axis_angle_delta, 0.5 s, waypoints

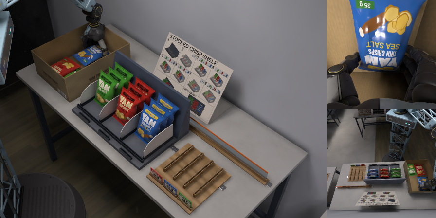R 476 677 -6, -2 0 -100, -57 83 1, 112, tips 0 -67 176, 30 69 179, 0 67 179, -30 69 178. Base. Camera 553 -1256 1472, 11 69 -72, 99 -16 0

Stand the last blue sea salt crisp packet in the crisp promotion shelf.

position: -0.2 0.4 0.1; rotation: 0.59 0.79 0.16 0.4; gripper: 9.9; thumb: 0.0 0.8 0.0; index: 0.0 -0.5 0.0; middle: 0.0 -0.5 0.0; ring: 0.0 -0.5 0.0
base: 0.0 0.0 0.0
